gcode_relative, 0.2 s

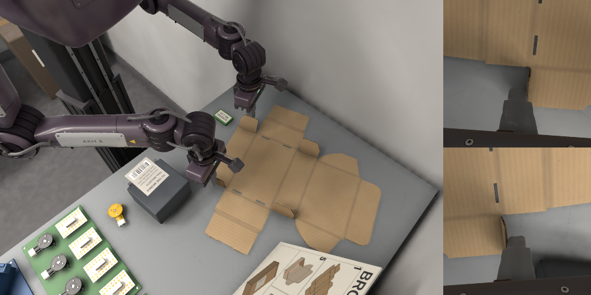R 368 -75 60, 10 0 -99, 4 -100 0, 0. L 358 175 60, 10 0 -99, 4 -100 0, 0. Base. Camera 567 -350 749, -28 46 -84, 87 49 -2

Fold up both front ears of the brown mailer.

T1 G91 G1 X-0.2 Y20.4 Z-3.5 A0.0 B0.0 C0.0 S0.2
T2 G91 G1 X0.9 Y-20.7 Z-3.8 A0.0 B0.0 C0.0 S1.3
